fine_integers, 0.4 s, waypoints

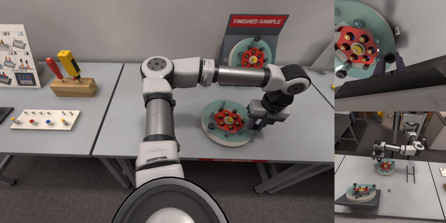R 588 -316 67, 0 0 -100, -13 -99 0, 25. Base. Head 3 50. Camera 247 3 551, 64 3 -77, 5 -100 0
58760,-31561,6694,-31321,2065,60,2529,0,0,0,464,8789

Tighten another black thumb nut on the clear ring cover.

58659,-31474,6700,-26966,16155,132,0,5,-3,1,461,8788
